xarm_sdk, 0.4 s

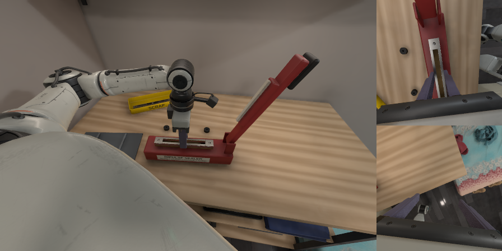R 518 -300 246, 0 0 -100, 0 -100 0, 128. L 379 281 88, 0 0 -100, -81 -59 0, 30. Base. Head 40 46. Camera 132 52 517, 53 45 -72, 64 -77 0
right.set_servo_cartesian([518.1, -300.4, 245.7, -180.0, 0.0, 0.0])
right.set_gripper_position(850)
left.set_servo_cartesian([379.1, 281.2, 88.2, -179.9, 0.0, -54.1])
left.set_gripper_position(201)
base.move(0.0, 0.0, 0.0)
head.move(40.0, 45.8)

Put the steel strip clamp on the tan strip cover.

right.set_servo_cartesian([518.1, -300.5, 245.7, -180.0, 0.0, 0.0])
left.set_servo_cartesian([378.7, 282.0, 76.9, -179.8, 0.0, -54.1])
left.set_gripper_position(168)
base.move(0.1, 0.0, 0.0)
